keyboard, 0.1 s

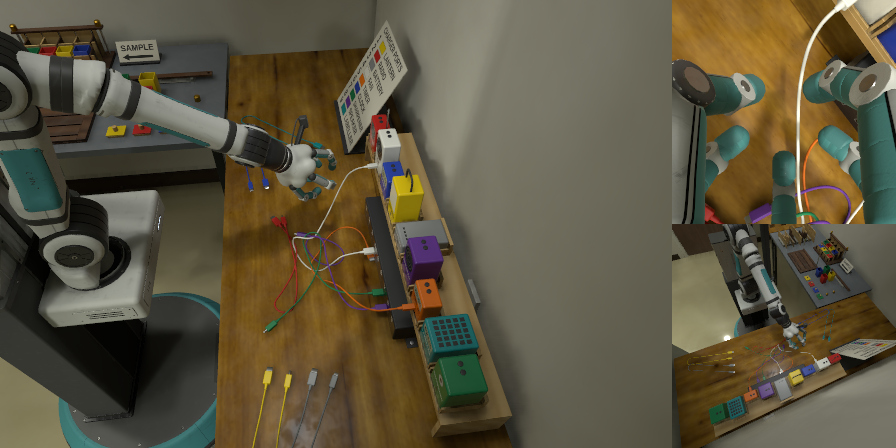R -30 775 770, 53 74 41, 25 33 -91, 51, tips 0 -34 147, 32 -11 147, 20 27 147, -20 27 146, -32 -11 146. Base. Camera 906, 1 78 63, 100 -1 0

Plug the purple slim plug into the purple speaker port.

> a2 f2 s8 k4 q6 x1
